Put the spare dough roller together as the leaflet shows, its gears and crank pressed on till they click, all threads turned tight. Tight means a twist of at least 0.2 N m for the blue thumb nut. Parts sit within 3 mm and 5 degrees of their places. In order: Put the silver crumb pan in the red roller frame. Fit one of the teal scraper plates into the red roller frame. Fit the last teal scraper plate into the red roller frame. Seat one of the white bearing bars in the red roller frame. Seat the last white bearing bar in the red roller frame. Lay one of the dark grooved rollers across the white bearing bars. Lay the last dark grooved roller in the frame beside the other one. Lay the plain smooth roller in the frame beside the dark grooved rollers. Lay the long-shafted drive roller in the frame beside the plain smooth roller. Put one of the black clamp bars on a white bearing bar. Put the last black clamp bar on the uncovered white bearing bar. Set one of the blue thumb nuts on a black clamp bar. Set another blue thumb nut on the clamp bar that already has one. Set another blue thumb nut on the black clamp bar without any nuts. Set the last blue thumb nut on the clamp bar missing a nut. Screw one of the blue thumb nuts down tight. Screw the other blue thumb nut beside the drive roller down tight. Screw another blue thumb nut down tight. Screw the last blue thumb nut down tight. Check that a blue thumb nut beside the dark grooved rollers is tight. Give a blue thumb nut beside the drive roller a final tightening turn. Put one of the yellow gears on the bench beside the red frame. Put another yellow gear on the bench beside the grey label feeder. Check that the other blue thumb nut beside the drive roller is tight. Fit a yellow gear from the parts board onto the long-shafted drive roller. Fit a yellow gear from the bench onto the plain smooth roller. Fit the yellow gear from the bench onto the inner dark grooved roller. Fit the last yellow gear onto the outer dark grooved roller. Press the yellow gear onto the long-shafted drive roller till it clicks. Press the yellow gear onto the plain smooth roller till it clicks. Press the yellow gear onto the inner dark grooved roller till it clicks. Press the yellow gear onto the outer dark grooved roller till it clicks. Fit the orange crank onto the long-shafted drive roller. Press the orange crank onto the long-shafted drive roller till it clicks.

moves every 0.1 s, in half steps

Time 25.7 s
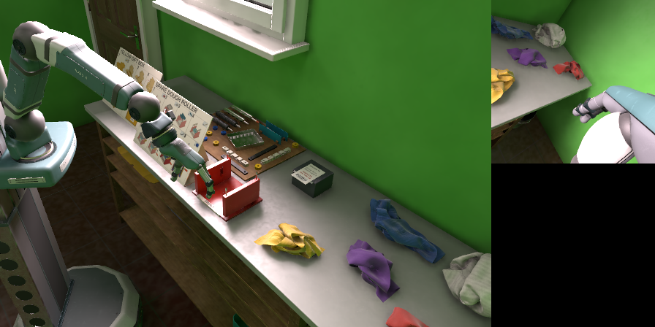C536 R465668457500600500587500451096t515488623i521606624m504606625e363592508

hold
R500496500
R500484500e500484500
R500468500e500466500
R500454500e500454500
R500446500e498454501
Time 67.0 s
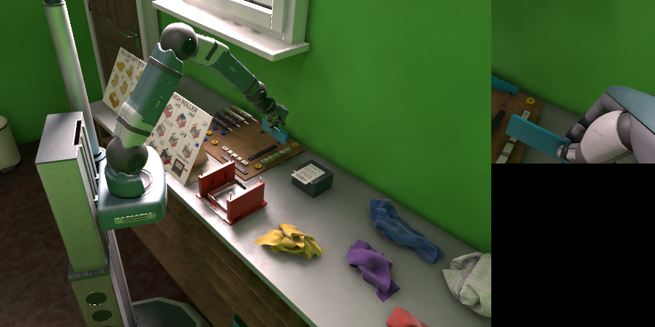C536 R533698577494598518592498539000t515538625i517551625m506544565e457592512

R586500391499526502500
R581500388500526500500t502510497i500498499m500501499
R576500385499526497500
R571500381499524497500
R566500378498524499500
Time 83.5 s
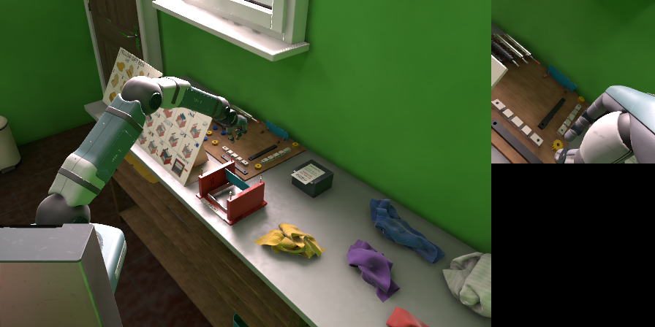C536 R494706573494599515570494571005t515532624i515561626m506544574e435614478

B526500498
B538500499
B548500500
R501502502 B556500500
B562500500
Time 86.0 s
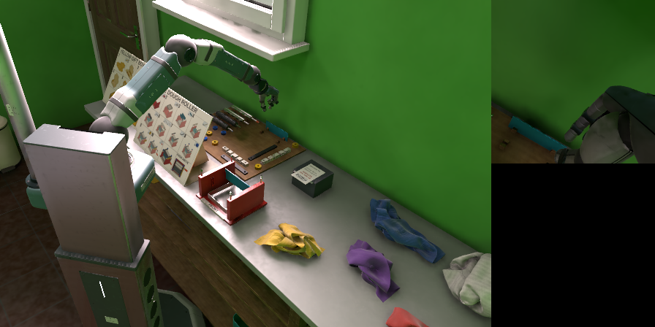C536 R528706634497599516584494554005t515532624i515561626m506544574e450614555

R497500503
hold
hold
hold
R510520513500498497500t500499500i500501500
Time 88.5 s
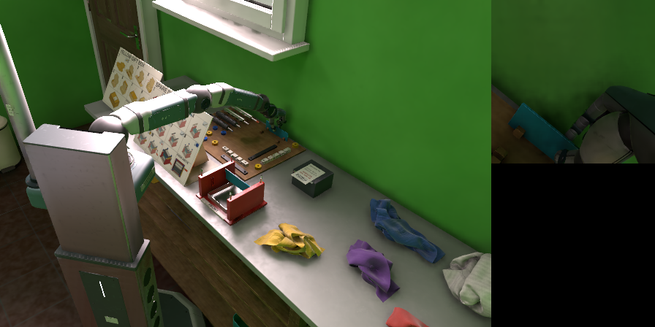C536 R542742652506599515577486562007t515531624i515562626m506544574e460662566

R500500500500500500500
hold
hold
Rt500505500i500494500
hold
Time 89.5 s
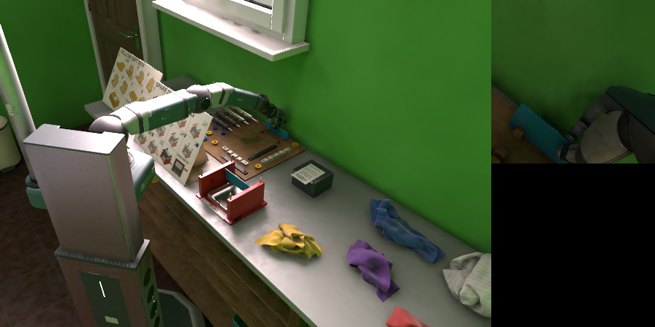C536 R542742652506599515577486563000t515538625i516553626m506544574e460662566

Rt501505498i501494498m500500498
R499496499i501493498m500500497
R499472496t501506498m500500497
R493446490m500500497
R479426470501502499500t500506498m500500497
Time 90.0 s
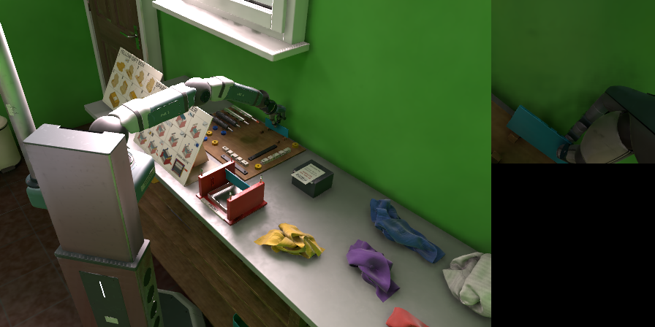C536 R542737651506599515577486562000t515538624i517552626m506544571e460655566

R461422446m500500497
R448414427501504499500m500500497
R443410419
R440410419500504500500m500500497
R441414423500504500500
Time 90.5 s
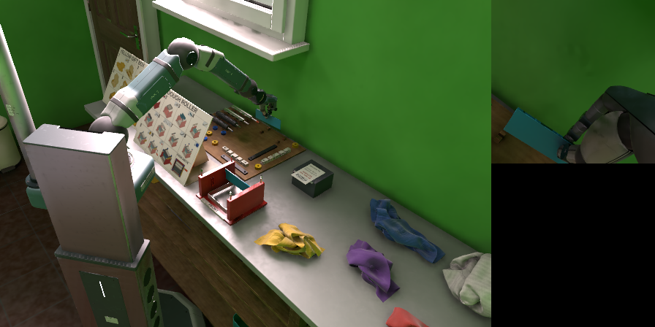C536 R529715634508598517578483560000t515538624i517552626m507544567e452617556

R450426435
R462444450500502500500
R479468470
hold
R500498500
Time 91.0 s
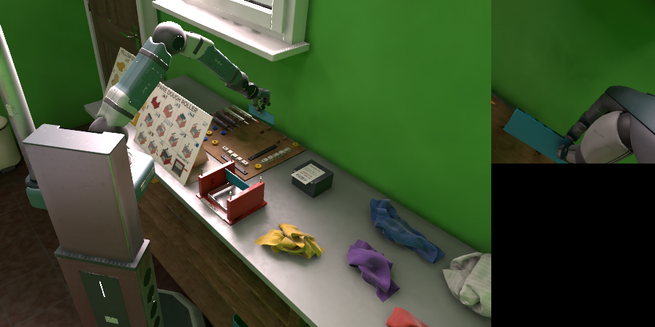C536 R521703623509598517579482559000t515538624i517552626m507544565e444602548

R501500501499500501500
hold
hold
B495500500
B485500500
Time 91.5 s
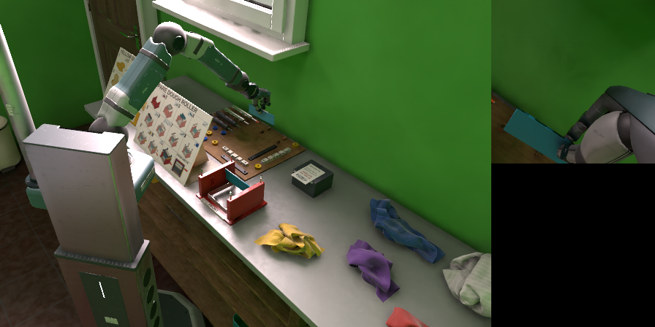C536 R521703623509598517579483559000t515538624i517552626m507544565e444603547

B471500500
B459500500
B449500500
R499498499 B441500501
B435500501
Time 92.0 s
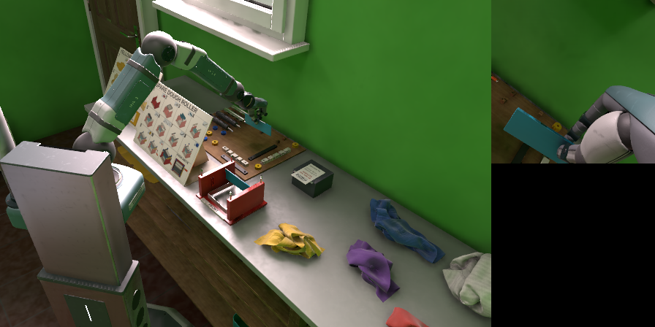C536 R517703601509598517579483559000t515538624i517552626m507544565e439603526

B432500501
B433500501
B436500501
B442500501
B451500500
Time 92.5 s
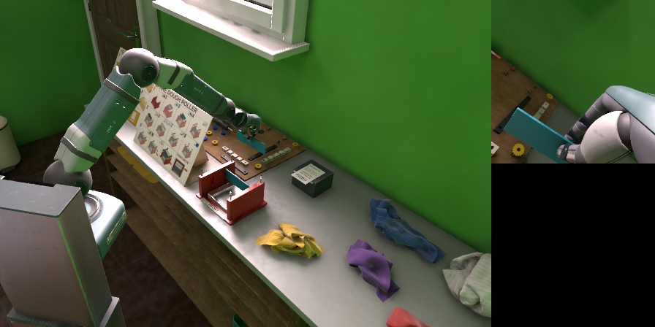C536 R509703569509598517579483559000t515538624i517552626m507544565e432603494

B461500500
Rt502506499m500501499 B473500500
B486500501
hold
hold
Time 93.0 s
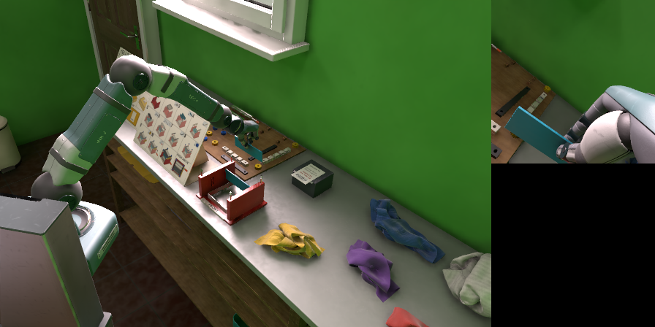C536 R506703557509598517579483559000t515538624i517552626m506545564e430602482

hold
hold
hold
hold
R486510483
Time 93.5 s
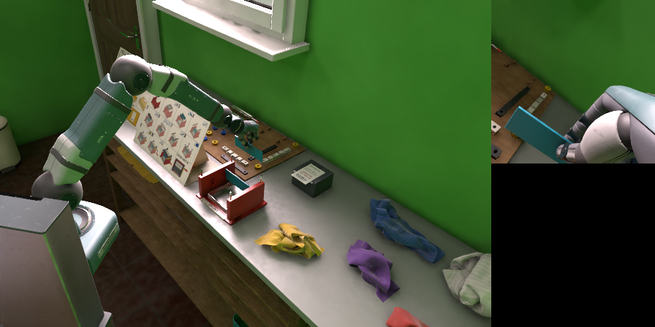C536 R506703557509598517579483559000t515538624i517552626m506545564e430603482

R468520461500502503500
R448530439500504503500
R439536426499504504500
R435540421499504504500
R437538424499506504500
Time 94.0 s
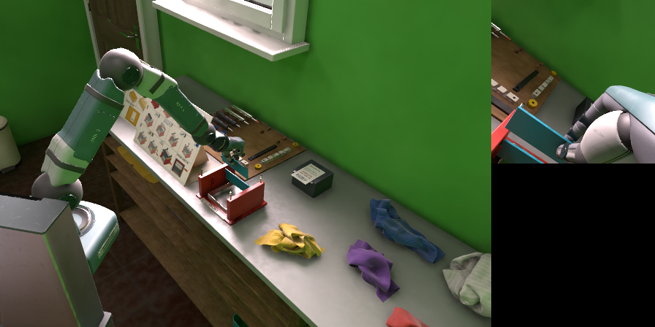C536 R494711542507598516581485557000t515538624i517552626m507545564e426597477

R447532437499504504500
R461524454
R479514476499502501500
hold
hold
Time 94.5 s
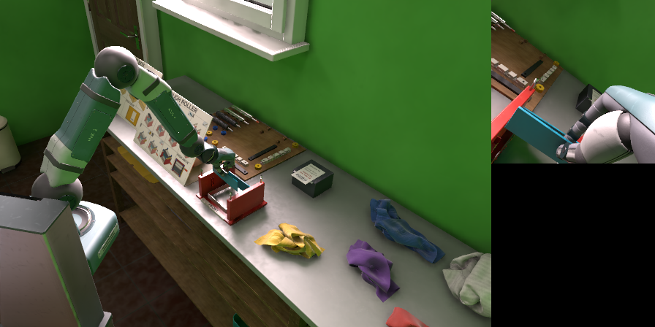C536 R485716532506599516582486555000t515538624i517552626m506545564e424594474

R501500501499500501500
hold
hold
R499500501497496497500
R499500501493492496500
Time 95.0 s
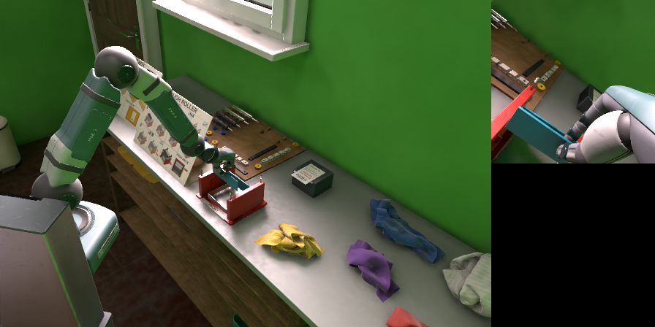C536 R485716532505599515582487556000t515538624i517552626m507545564e424594474

R499500501490488496500
R500502500490490496500
R500510500494494497500
R500516500
R497514503
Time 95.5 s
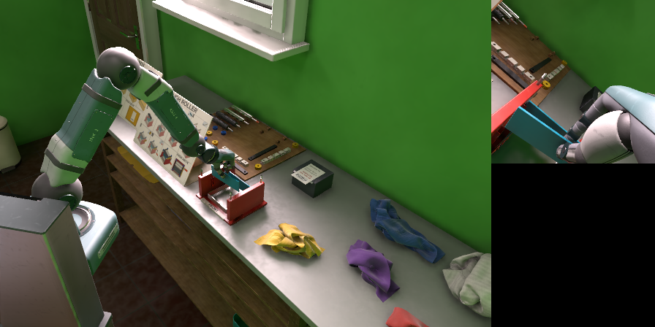C536 R485718532507599509577488562000t515538624i517552626m507545564e425595475

R496506504500500500500
R496500504500498500500
R497500503
R499504501501502501500
R500506500503504503500
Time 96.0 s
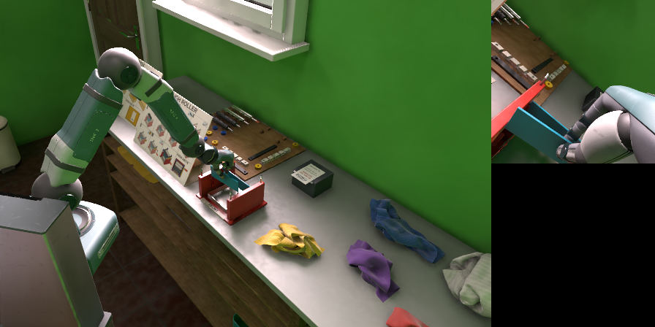C536 R484719533507599510578489562000t515538624i517552626m507545564e425596476

R501508499504506504500
R503510497504508504500
R504514496504508504500
R504516496503506503500
R503520497
